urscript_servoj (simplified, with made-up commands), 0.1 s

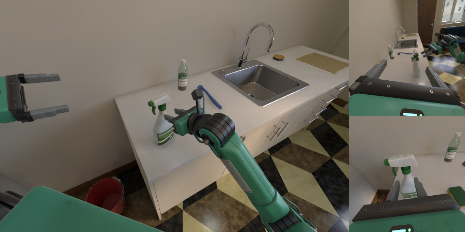R joints 36 5 -48 120 -154 70 13, 516 149 223, 51 76 -40, 83 -56 0, 40. L joints -7 40 65 135 -71 84 -33, 365 429 368, 77 -61 -21, -64 -71 -28, 110. Torso joints 724. Camera 132 26 608, 69 20 -70, 29 -96 0
right: servoj([0.6238, 0.0818, -0.8355, 2.1020, -2.6958, 1.2239, 0.2195])
right: rq_move(162)
left: servoj([-0.1189, 0.7001, 1.1268, 2.3562, -1.2455, 1.4657, -0.5843])
left: rq_move(0)
set_torso([0.724])

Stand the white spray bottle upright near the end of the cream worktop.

right: servoj([0.6304, 0.1198, -0.8007, 2.2041, -2.6578, 1.3021, 0.2453])
right: rq_move(79)
left: servoj([-0.1190, 0.7002, 1.1264, 2.3549, -1.2460, 1.4659, -0.5850])
